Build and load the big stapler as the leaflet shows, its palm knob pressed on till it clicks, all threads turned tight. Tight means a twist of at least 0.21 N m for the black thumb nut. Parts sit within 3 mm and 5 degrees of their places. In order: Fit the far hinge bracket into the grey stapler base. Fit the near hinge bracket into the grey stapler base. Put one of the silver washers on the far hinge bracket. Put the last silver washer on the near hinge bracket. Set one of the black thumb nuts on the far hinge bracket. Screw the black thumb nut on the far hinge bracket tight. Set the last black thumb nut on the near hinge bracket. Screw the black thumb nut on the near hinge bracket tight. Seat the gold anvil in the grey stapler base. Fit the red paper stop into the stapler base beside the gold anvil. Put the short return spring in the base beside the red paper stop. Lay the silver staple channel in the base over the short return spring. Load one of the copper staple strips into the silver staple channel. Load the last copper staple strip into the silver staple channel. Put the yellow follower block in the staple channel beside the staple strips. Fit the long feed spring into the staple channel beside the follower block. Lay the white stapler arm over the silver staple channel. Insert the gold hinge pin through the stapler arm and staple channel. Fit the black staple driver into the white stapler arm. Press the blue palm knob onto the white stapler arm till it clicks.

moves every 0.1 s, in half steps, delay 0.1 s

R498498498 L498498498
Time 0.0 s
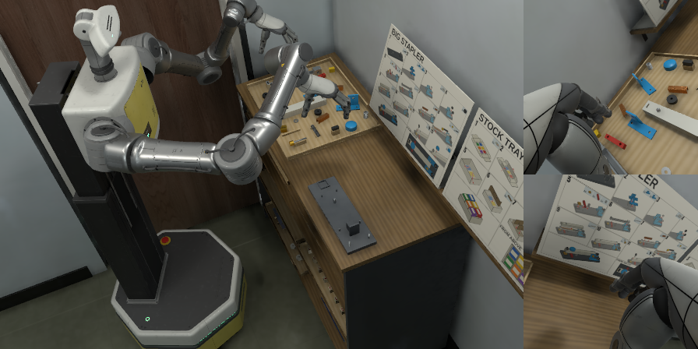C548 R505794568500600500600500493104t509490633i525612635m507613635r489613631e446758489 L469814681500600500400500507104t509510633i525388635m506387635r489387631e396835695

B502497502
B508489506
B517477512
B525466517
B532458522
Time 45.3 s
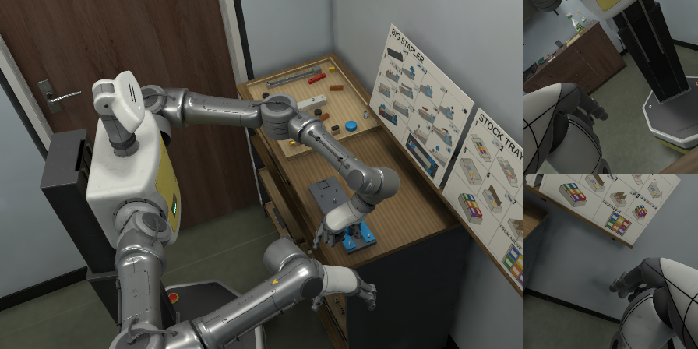C548 R503802413500600500600500509104t509490633i525612635m507613635r489613631e408749358 L504833478494600498595506530073t509510633i516388634m506453581r489456571e472773543

L479500563500502500500t501492501i500509501
Re506508499 L472502594500504498500t502490501i500511501e514498613
L467502608t502490500i500510500e508496623
L464502614500504500500t502490499i500510498e502496622
L464502616500504502500t502490496i500510495e494496613
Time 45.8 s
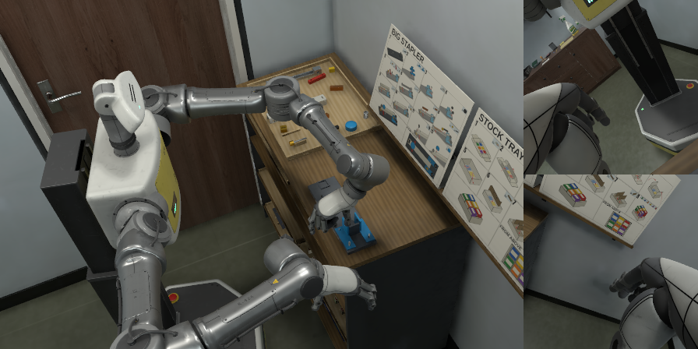C548 R503802413500600500600500509104t509490633i525612635m507613635r489613631e408750358 L498834500496600498596504528051t511496634i517404635m506453581r489456571e474771572

L466502616500504500500t502490493i499510492e485494610
L468502615500504500500t503490490i500509490e478496605
L470502617502506500500t502490492i500509493e473500598
L470504617t502490496i501509497e470502593
L472504617500504502500t501492499i501510500e467496587
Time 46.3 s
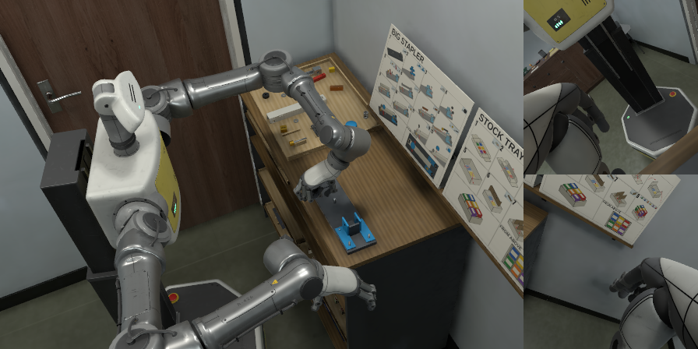C548 R503802413500600500600500509104t509490633i525612635m507613635r489613631e408750358 L491835529497600499597503524026t515479623i517421624m506453581r489456571e468770600

L472502617500504502500i501505500e462494584
L475502618502504500500i501505500e456496583
L477502618502504500500t500497500i500504500e451494580
L479504620500506500500t501496500i500504500e452492572
L483504619t501495500
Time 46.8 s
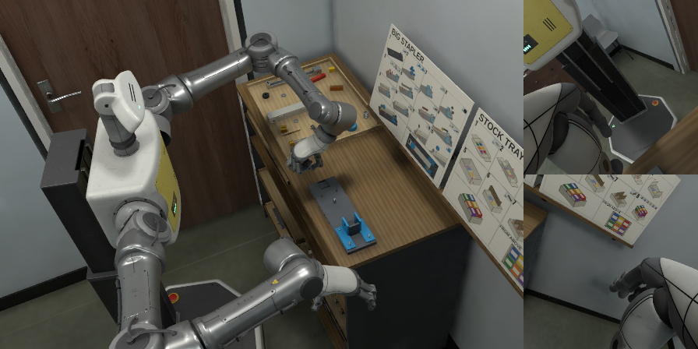C548 R503802413500600500600500509104t509490633i525612635m507613635r489613631e408750358 L485836555497600499598503521016t516473623i518428624m506453581r489456571e456768622

L485504619502504500500t501495498i501505498m500500499r500500499
L487502618502504500500t500498500i500501500r500501500
L489502620502506500500r500500501e452492549
L493502619m500500501r500500501
L497502618502504498500
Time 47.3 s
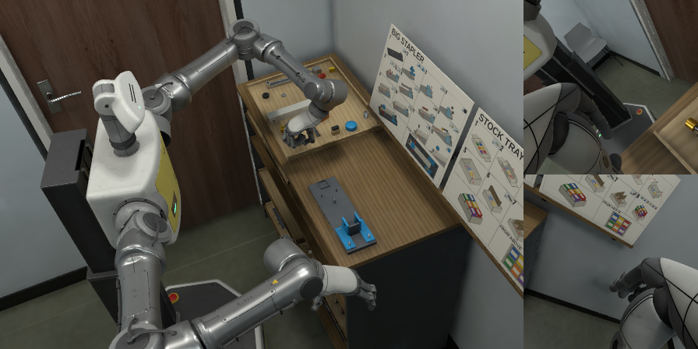C548 R503802413500600500600500509104t509490633i525612635m507613635r489613631e408750358 L483837585498600499599502517011t516469623i518430624m506453580r489457572e442766637

L499504618502504498500
L501504620502506498500e463500529
L501504618e471496521
R498498500 L500512616502504500500
L500524612502504500500
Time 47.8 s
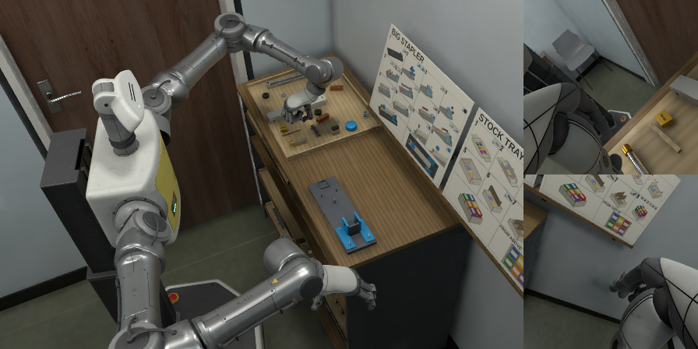C548 R503802413500600500600500509104t509490633i525612635m507613635r489613631e408750358 L483838615499600499599501514011t516469623i518430624m506453580r489457572e432766645

L499546598502504498500
L498564578504504497500
L498566547
L500554522
L499530506502502498500e511512496
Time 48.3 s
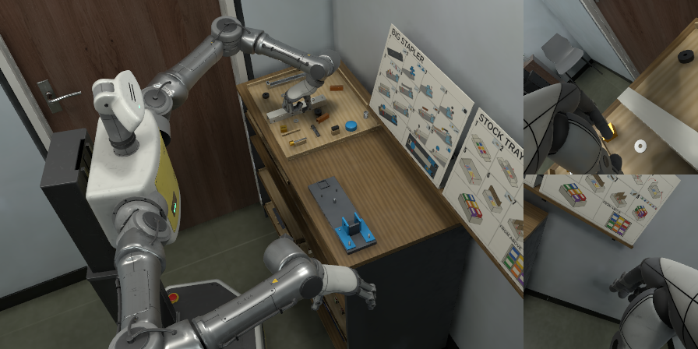C548 R503802413500600500600500509104t509490633i525612635m507613635r489613631e408750358 L483851634499600500599501511011t516469623i518430624m506453580r489457572e430773647

L498510500
hold
L498498498500500500500
L496500501
L491508506
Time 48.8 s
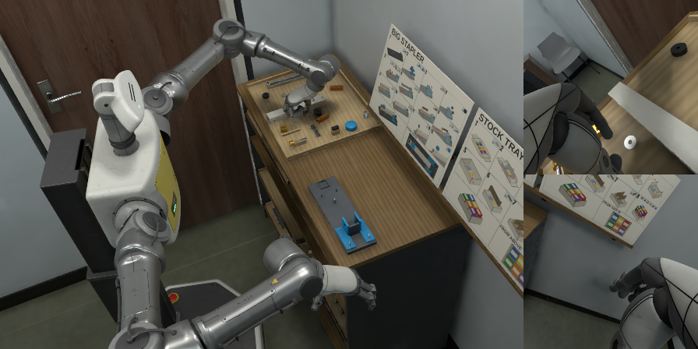C548 R503802413500600500600500509104t509490633i525612635m507613635r489613631e408750358 L483854634500600500599500510011t516469623i518430624m506453580r489457572e430773647

L484518511
L480528514
L482532513
L487532508
L494526503
